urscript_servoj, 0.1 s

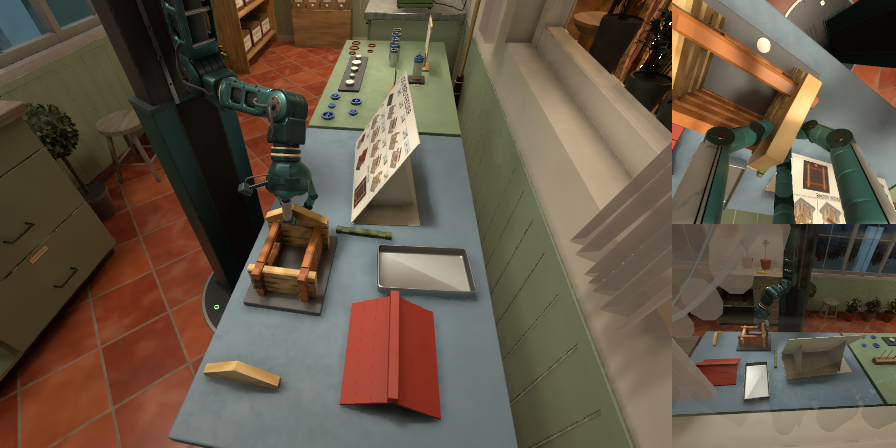R joints -1 -16 111 -28 -78 -119, 305 -32 133, -6 11 -99, -52 85 12, 19, tips 0 -23 153, 14 8 151, -12 7 152. Torso joints 827. Base. Camera 747 -400 666, -46 53 -71, 77 63 -3
servoj([-0.0153, -0.2802, 1.9364, -0.4971, -1.3646, -2.0697])
rq_move(222)
set_thumb([0.000, -0.023, 0.153])
set_index([0.014, 0.008, 0.151])
set_middle([-0.012, 0.007, 0.152])
set_torso([0.827])
set_base([0.000, 0.000, 0.0000])

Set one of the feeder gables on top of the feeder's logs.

servoj([-0.0147, -0.2831, 1.9307, -0.4960, -1.3539, -2.0722])
rq_move(248)
set_thumb([0.000, -0.017, 0.151])
set_index([0.014, 0.004, 0.150])
set_middle([-0.010, 0.003, 0.151])
